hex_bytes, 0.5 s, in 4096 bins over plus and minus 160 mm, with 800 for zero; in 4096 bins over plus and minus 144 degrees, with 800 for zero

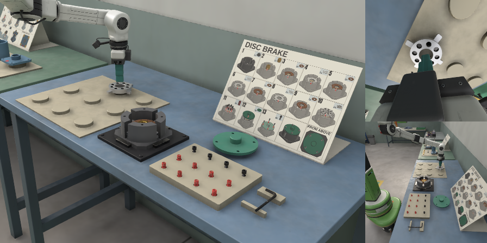R -231 583 1587, 0 100 -1, 3 -1 -100, 0. Base. Camera 641, 1 43 90, 100 -3 0

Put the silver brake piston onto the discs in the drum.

7FA7F7819800800800FFF800800800
